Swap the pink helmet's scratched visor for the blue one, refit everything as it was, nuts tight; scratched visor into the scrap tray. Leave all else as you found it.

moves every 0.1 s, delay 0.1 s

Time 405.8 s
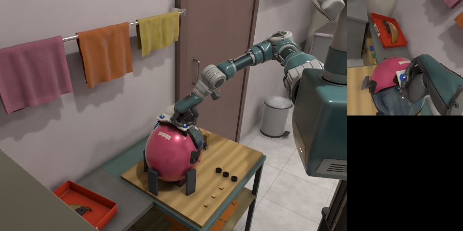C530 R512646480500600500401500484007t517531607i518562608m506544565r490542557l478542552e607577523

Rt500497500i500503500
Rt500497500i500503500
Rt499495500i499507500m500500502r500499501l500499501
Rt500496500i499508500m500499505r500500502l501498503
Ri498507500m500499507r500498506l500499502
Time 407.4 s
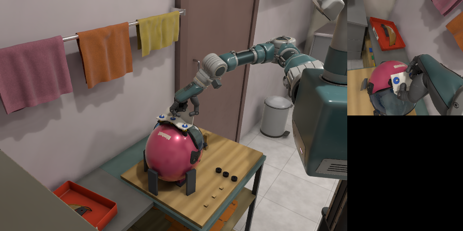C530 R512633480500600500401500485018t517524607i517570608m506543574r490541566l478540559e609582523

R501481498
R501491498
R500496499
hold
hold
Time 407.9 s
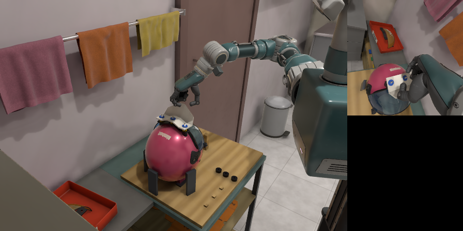C530 R512624480500600500401500484017t517524607i517570608m506543574r490541566l479539559e609581523

hold
Rt501498503i500503506m500500504
Rt501489513i501515515m499505523
Rt502476517i502527516m499528544
Rt500469511i505526509m500552542
Rt498477503i506518501m501554524
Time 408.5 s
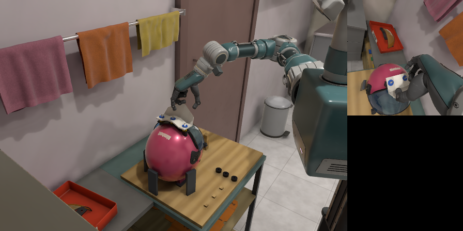C530 R512624480500600500401500485054t519506623i518593625m504559612r490541566l479539559e609581523

Rt497489499m502533505
Rt497495499i502504499m501516500
Ri501502500
hold
hold
hold
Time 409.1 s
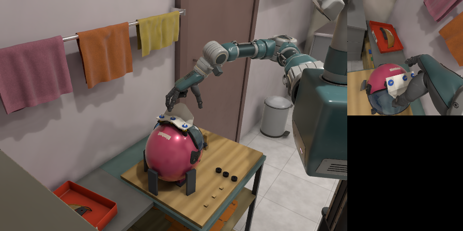C530 R512624480500600500401500485096t515488623i524606624m507606625r490541566l479539559e609581523

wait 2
R501499498t500502501m500499500
R503496497500497500500t500512501i500494501m500493500
R506494495500494500500t500517501i500489501m500488500
R511500492500488500500i500487500m500487500e508521498
R515509490500483500500t500511500i500488500m500487500e510529496
R520514490500481500500t500512500i500488500m500487500e515535494
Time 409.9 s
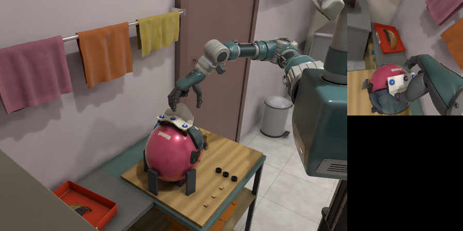C530 R514623479500600500403500476076t515504624i524594625m506595625r490541566l479539559e610585522

R523515491500480501500t500513500i500487500m500488500
R528515494501480500500t500512500i500488500m500488500
R532516498501481500500t500509500i500488500m500488500
R539519502500481500500t501501500i500499500m500499500
R545523506500481500500t501505499i500497499m500498499r500500497l500500498
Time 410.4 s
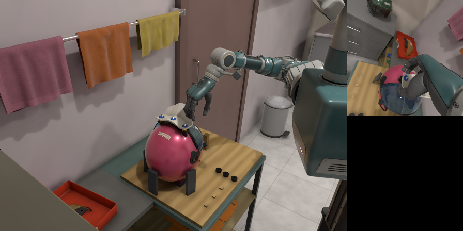C530 R527631476500600500417500444039t515521624i524575625m506575625r490541566l479539559e619604517

R545530508501481500500t500502500i500497500m500497500r500499500l501500500
R540536508501482499500t500501500i500497500m500497500
R531543508501484499500i500500501m500500501r500500502l500500501
R524548509500487499500t500501500i500499500m500500501
R518552508500489500500t500505499i500497499m500498499r500501499l500500499e519507483
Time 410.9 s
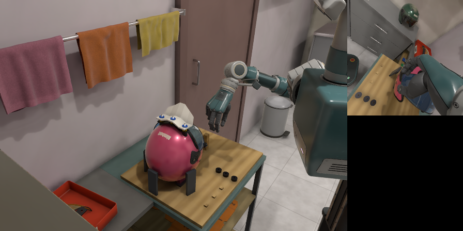C530 R547647480500600500438500421034t515523624i524572625m506572625r490540566l479539559e637622502

R514554508501490500500t500501500i500498500m500499500r500500499l501500500
R512554508501491500500t500499500m500499500r500500501
R512554507501491500500i500501501r500500501l500500501
R512553507501491500500i500501500
R512553507501492500500
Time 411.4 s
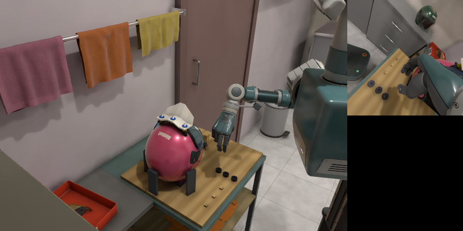C530 R555675485500600500453500412032t515524624i524570626m506571625r490540566l479539560e643626495

R511551507500492500500
R510547506500492500500
R507535505501494500500
R505522503501496500500
R502510501
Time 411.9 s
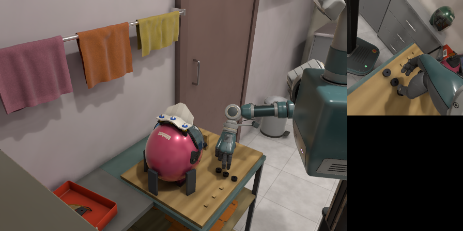C530 R561699488500600500466500406032t515524624i524571625m506571625r490540566l478539560e641631493

hold
hold
R500499499
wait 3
R500500500
hold
hold
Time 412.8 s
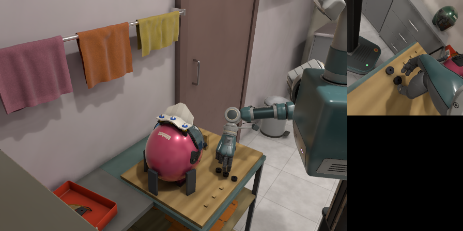C530 R562702489500600500468500405032t515524624i524571625m506571625r490540566l478539560e640631492

R499499499
hold
R499502498
R499506497
R498513497
R498520497
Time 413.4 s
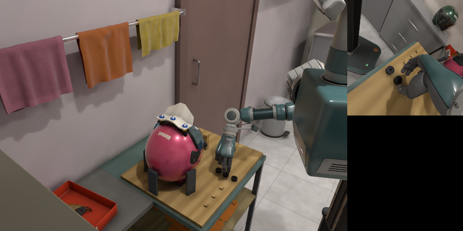C530 R561704488500600500468500405032t515524624i524571625m506571625r490540566l478539560e640632492

R499522497
R499517498
R500510499
hold
hold
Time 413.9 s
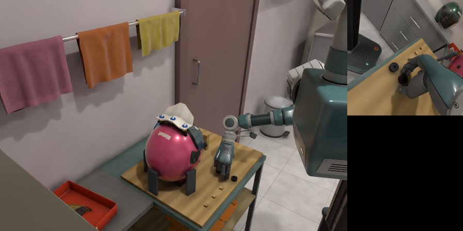C530 R561712488500600500468500405032t515524624i524571625m506571625r490540566l478539560e637636490

hold
Rt500503501i500495500m500495500
hold
Rt500504500i500495500m500495500
Rt500501500i500499500m500499500
Rt500506498i500497499m500497499r500500499l500500499
